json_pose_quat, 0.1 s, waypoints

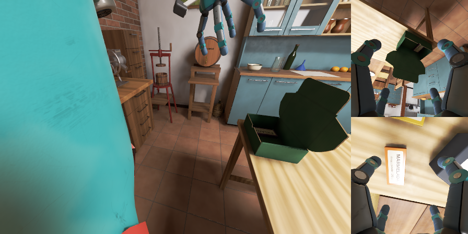R 298 -620 901, 6 1 -100, 96 29 6, 115, tips 0 -64 123, 64 0 123, 0 64 123, -63 0 123. L 410 309 1193, 43 -20 -88, -42 82 -38, 114, tips 0 64 123, 64 0 123, 0 -64 123, -64 0 123. Base. Head 60 33. Camera 121 77 1189, 43 73 -54, 86 -51 0
{"right": {"position": [0.298, -0.620, 0.901], "rotation": [0.018, 0.597, 0.802, 0.022], "gripper": 0.115, "thumb": [0.000, -0.064, 0.123], "index": [0.064, 0.000, 0.123], "middle": [0.000, 0.064, 0.123], "ring": [-0.063, 0.000, 0.123]}, "left": {"position": [0.410, 0.309, 1.193], "rotation": [0.186, -0.253, 0.937, -0.155], "gripper": 0.114, "thumb": [0.000, 0.064, 0.123], "index": [0.064, 0.000, 0.123], "middle": [0.000, -0.064, 0.123], "ring": [-0.064, 0.000, 0.123]}, "base": [0.000, 0.000, 0.000], "head": [1.040, 0.568]}

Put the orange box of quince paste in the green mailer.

{"right": {"position": [0.283, -0.656, 0.868], "rotation": [-0.003, 0.633, 0.774, 0.005], "index": [0.063, 0.000, 0.123]}, "left": {"gripper": 0.115, "index": [0.065, 0.000, 0.123]}, "head": [1.033, 0.569]}
